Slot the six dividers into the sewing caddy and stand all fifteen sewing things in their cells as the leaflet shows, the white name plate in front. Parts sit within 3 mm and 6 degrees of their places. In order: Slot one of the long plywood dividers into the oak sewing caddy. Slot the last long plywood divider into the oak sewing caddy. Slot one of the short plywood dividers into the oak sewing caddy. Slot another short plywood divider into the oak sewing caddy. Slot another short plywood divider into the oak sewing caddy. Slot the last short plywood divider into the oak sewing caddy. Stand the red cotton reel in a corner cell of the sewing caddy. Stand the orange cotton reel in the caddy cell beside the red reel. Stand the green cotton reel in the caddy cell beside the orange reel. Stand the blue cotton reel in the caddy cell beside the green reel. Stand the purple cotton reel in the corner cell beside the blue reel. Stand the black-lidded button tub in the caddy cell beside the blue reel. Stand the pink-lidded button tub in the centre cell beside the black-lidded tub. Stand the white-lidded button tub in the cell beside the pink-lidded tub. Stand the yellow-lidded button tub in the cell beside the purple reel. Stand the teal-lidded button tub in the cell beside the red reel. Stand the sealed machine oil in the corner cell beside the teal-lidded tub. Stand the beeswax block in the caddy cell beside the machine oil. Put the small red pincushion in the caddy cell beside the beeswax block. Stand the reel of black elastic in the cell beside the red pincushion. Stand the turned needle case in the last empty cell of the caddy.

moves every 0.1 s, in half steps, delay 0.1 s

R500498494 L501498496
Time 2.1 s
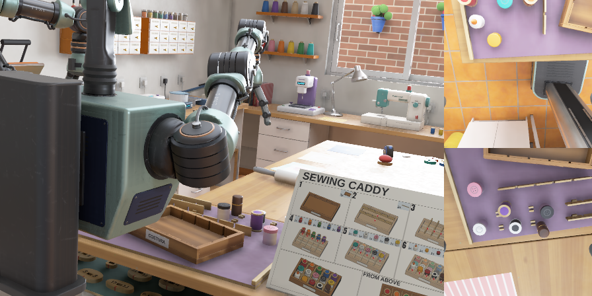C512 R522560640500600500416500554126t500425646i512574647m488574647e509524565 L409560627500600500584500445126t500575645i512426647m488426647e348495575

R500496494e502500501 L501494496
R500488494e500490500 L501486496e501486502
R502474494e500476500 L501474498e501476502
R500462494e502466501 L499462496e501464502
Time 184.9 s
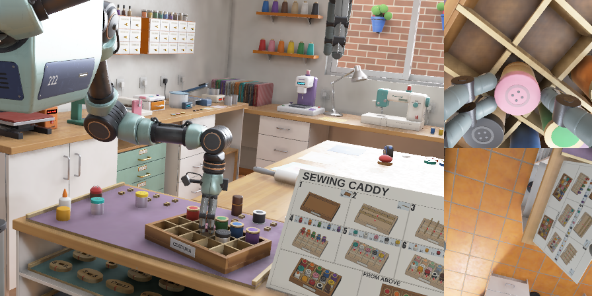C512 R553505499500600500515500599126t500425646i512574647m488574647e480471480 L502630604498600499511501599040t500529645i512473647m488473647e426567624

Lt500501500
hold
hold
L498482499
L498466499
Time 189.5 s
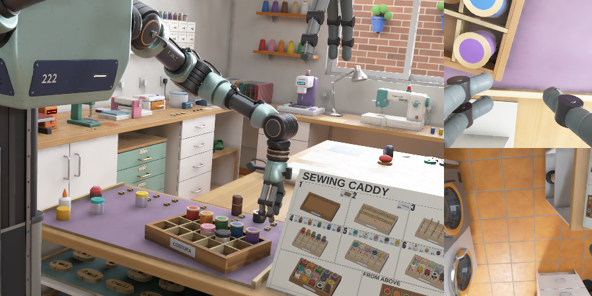C512 R541505460500600500549500587126t500425646i512574647m488574647e466471468 L543617603500600500545500589044t500531645i512470647m488470647e480534646

hold
hold
hold
hold
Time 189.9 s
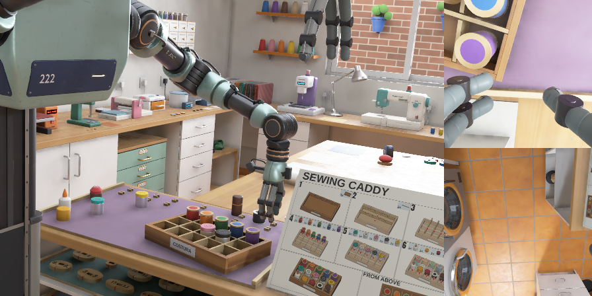C512 R542505462500600500548500587126t500425646i512574647m488574647e466471469 L544618604500600499545501589044t500531645i512470647m488470647e480534646

L493494496
R489500495 L496496499t500504500i500496500m500495500
L504500516t500506500i500494500m500494500
L514506535i500495500
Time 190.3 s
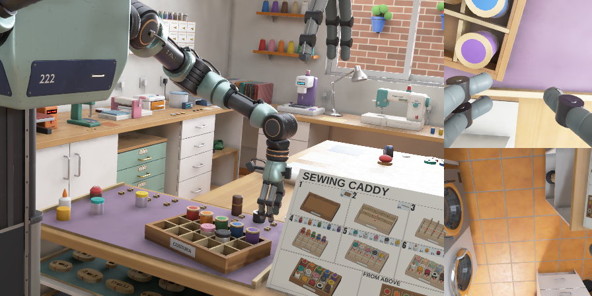C512 R541505460500600500549500587126t500425646i512574647m488574647e465470469 L544618604500600500545500589050t500534645i512467647m488467647e480534646

L524510556500504500500
L531514570500506500500
L533516577500506500500
L532514575501506498500
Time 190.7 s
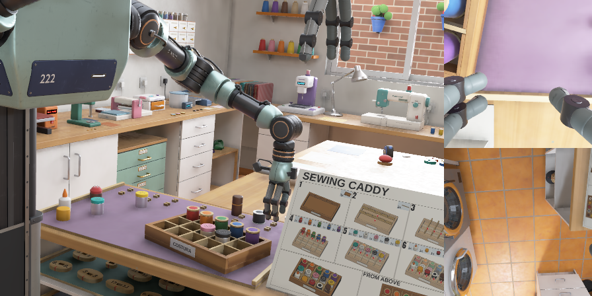C512 R541505461500600500549500587126t500425646i512574647m488574647e465470469 L550621616499600500547501588055t500537645i512465647m488465647e481532646

L529514570501508498500
L528512567501508498500
L525512562502506499500
L525512560502506499500
